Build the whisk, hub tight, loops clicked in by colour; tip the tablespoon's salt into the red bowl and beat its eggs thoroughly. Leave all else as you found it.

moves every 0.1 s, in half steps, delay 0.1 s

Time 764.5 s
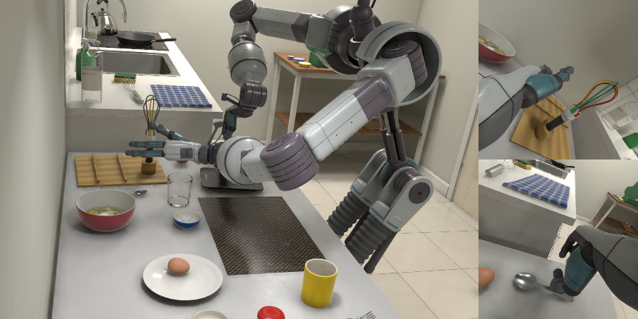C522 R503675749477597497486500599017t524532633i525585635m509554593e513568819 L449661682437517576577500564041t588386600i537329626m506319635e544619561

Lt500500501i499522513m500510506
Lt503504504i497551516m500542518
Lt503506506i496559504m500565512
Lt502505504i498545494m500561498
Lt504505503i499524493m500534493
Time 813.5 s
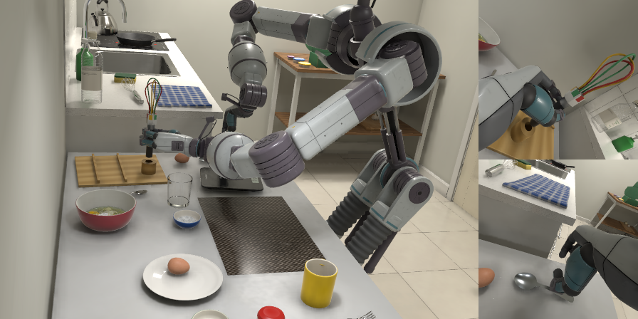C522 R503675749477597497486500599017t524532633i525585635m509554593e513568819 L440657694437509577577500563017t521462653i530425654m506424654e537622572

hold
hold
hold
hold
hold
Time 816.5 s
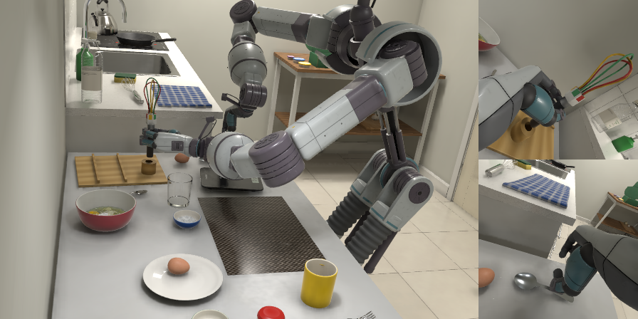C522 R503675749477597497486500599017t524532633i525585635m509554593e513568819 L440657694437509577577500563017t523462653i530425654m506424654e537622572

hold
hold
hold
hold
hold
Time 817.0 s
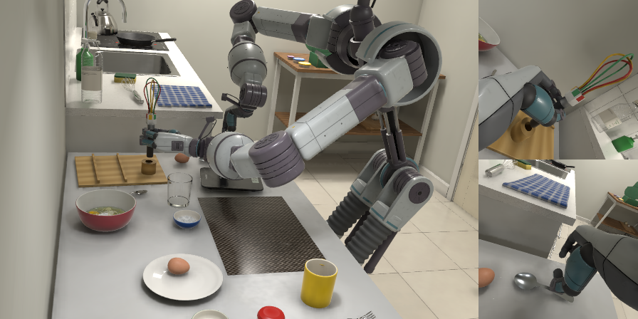C522 R503675749477597497486500599017t524532633i525585635m509554593e513568819 L440657694437509577577500563017t523462653i530425654m506424654e537622572

hold
hold
hold
hold
hold
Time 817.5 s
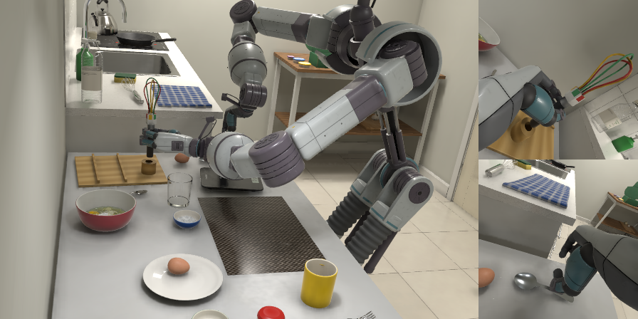C522 R503675749477597497486500599017t524532633i525585635m509554593e513568819 L440657694437509577577500563017t523462653i530425654m506424654e537622572

Lt502475492m500509497
hold
hold
hold
hold
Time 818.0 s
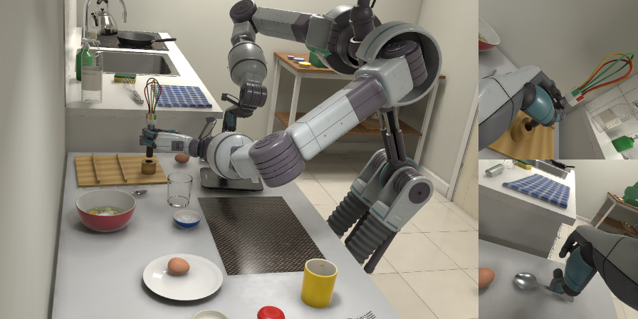C522 R503675749477597497486500599017t524532633i525585635m509554593e513568819 L440657694437509577577500563017t522462653i530425654m506424654e537622572

hold
hold
hold
hold
hold
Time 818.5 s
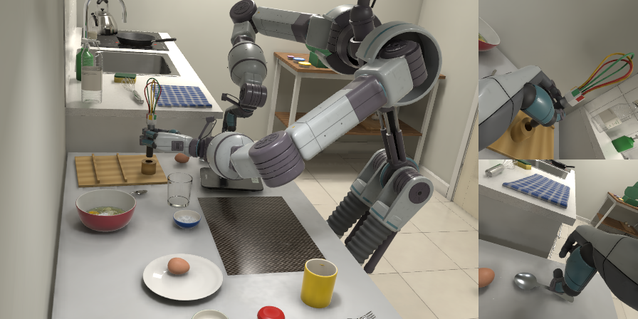C522 R503675749477597497486500599017t524532633i525585635m509554593e513568819 L440657694437509577577500563017t522462653i530425654m506424654e537622572

hold
hold
hold
hold
hold
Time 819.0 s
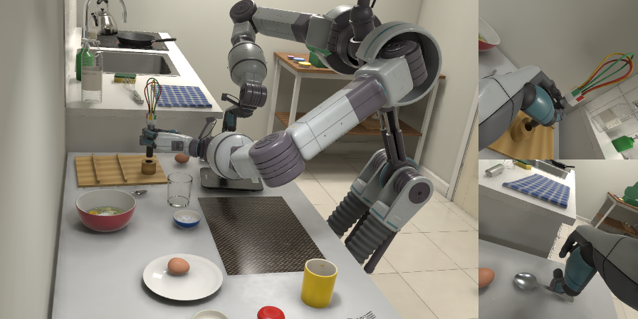C522 R503675749477597497486500599017t524532633i525585635m509554593e513568819 L440657694437509577577500563017t522462653i530425654m506424654e537622572

hold
hold
hold
hold
hold
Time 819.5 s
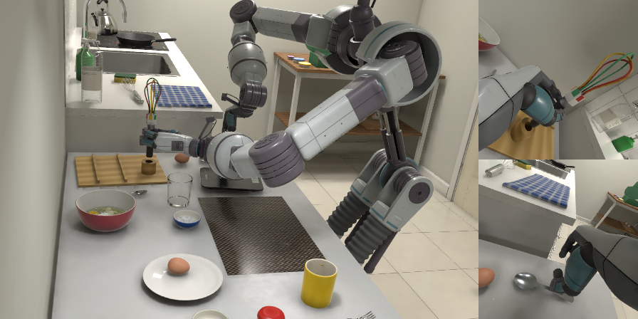C522 R503675749477597497486500599017t524532633i525585635m509554593e513568819 L440657694437509577577500563017t522462653i530425654m506424654e537622572

hold
hold
hold
hold
hold
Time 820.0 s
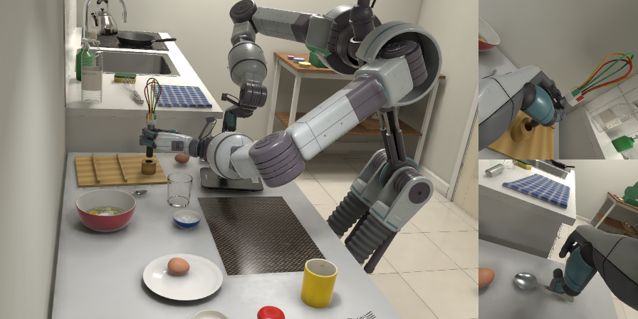C522 R503675749477597497486500599017t524532633i525585635m509554593e513568819 L440657694437509577577500563017t522462653i530425654m506424654e537622572

hold
hold
hold
hold
hold
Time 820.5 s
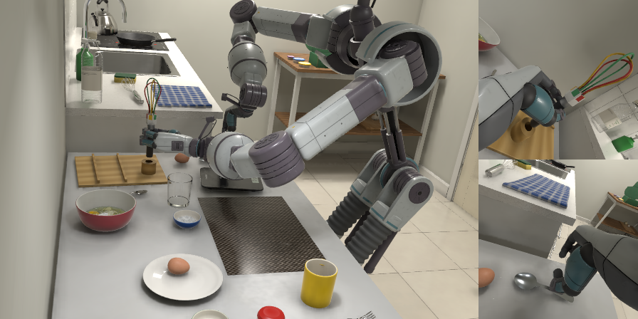C522 R503675749477597497486500599017t524532633i525585635m509554593e513568819 L440657694437509577577500563017t522462653i530425654m506424654e537622572

hold
hold
hold
hold
hold
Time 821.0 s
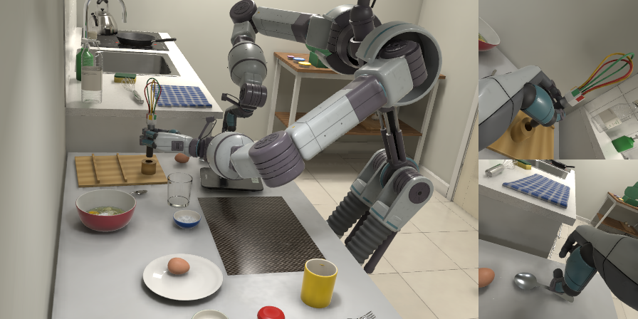C522 R503675749477597497486500599017t524532633i525585635m509554593e513568819 L440657694437509577577500563017t522462653i530425654m506424654e537622572

hold
hold
hold
hold
hold
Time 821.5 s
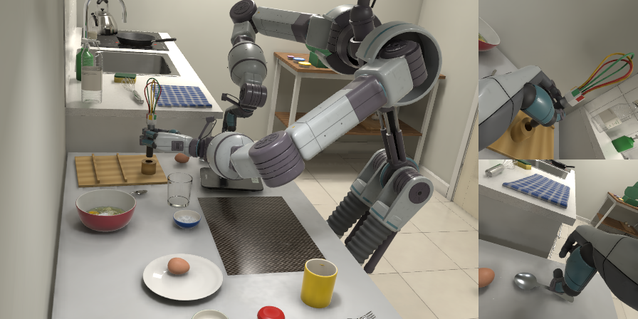C522 R503675749477597497486500599017t524532633i525585635m509554593e513568819 L440657694437509577577500563017t522462653i530425654m506424654e537622572

hold
L499470496498498504500
L499442488494498509500e494472485
L496428481487496517500e493464480
L497436475482494523500e494468482
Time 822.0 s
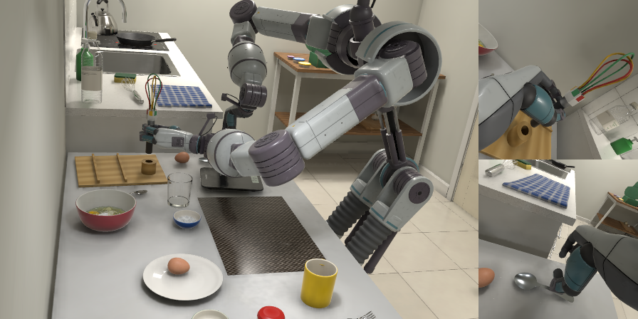C522 R503675749477597497486500599017t524532633i525585635m509554593e513568819 L440651693436508576577504564017t522462653i530425654m506424654e537620571

L496440466475490530500e497474482
L494442460468490538500e499474481
L493444456464488543500e499472481
L492448451461486542500e500470480
L492452447459486542500e503466476
